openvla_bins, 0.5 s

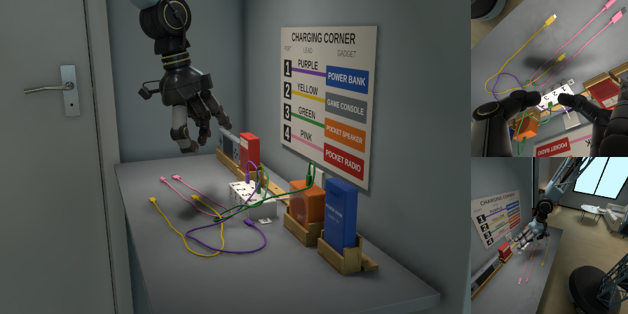R -81 -23 1034, 22 94 27, 30 -33 89, 28, tips 0 -27 158, 30 125 157, 0 24 160, -30 122 160. Camera 393, -2 -96 -27

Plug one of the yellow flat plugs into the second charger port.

113 148 168 153 129 196 46 128 128 128 128 128 128 128 128 128 128 128 128
